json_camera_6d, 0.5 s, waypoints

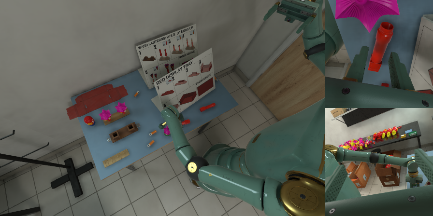R 434 -309 593, -71 67 -23, -69 -59 41, 110. L 105 92 1010, 32 29 90, -29 -88 38, 34. Base. Camera 997, 3 -41 -91
{"right": {"position": [0.434, -0.309, 0.593], "rotation": [-0.137, -0.451, -0.882, -0.691, -0.595, 0.411], "gripper": 0.110}, "left": {"position": [0.105, 0.092, 1.010], "rotation": [-0.903, 0.382, 0.195, -0.288, -0.877, 0.385], "gripper": 0.034}, "base": [0.000, 0.000, 0.000]}

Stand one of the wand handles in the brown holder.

{"right": {"position": [0.434, -0.309, 0.593], "rotation": [-0.136, -0.451, -0.882, -0.691, -0.595, 0.410], "gripper": 0.110}, "left": {"position": [0.111, 0.098, 1.035], "rotation": [-0.904, 0.382, 0.195, -0.288, -0.877, 0.384], "gripper": 0.000}, "base": [0.000, 0.000, 0.000]}
